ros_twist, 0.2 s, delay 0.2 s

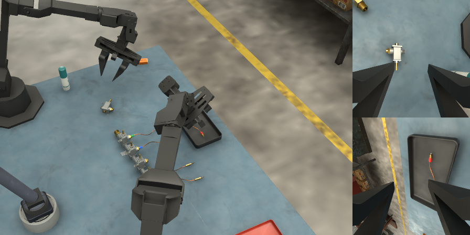R 527 3 125, 56 26 -79, -82 3 -57, 40. L 366 305 132, -49 -4 -87, -61 73 31, 40. Camera -7 -686 1050, 37 57 -73, 85 -53 2

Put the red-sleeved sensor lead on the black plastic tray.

right_twist: {linear: {x: -0.001, y: 0.000, z: -0.001}, angular: {x: -0.01, y: 0.01, z: 0.00}}
right_gripper: {position: 0.040}
left_twist: {linear: {x: 0.000, y: 0.000, z: 0.000}, angular: {x: 0.00, y: 0.00, z: 0.00}}
left_gripper: {position: 0.040}
